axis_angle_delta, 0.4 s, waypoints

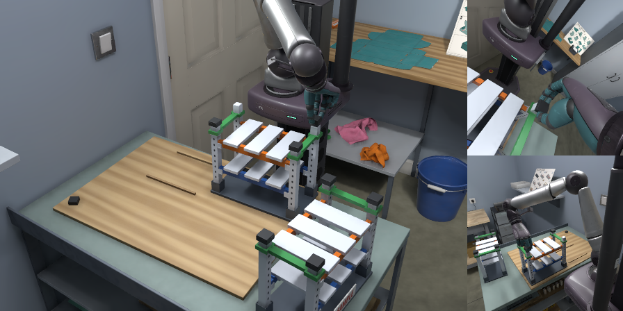R 345 260 283, 1 0 -100, -100 -5 -1, 23, tips 15 28 124, 24 65 125, 7 65 125, -10 42 56, -22 42 51. Base. Camera 1461 785 969, -68 -49 -55, -57 82 -2

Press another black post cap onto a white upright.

position: -0.4 0.1 -0.2; rotation: -0.08 0.98 0.20 0.7; gripper: 0.8; thumb: 0.1 1.3 -0.3; index: -0.1 -0.7 -0.2; middle: 0.0 -0.6 -0.2; ring: 0.0 0.0 0.1; little: 0.0 0.0 0.0
base: 0.0 0.0 0.0
